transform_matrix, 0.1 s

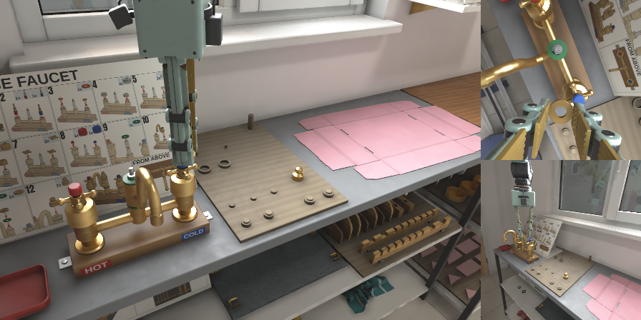R 585 442 989, -1 -1 -100, 86 -51 0, 34. Camera 109 617 1303, 71 -42 -56, -48 -87 5
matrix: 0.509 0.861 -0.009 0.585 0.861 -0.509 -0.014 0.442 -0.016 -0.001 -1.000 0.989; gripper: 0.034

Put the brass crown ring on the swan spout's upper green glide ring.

matrix: 0.509 0.861 -0.011 0.602 0.861 -0.509 -0.005 0.491 -0.010 -0.007 -1.000 1.003; gripper: 0.028
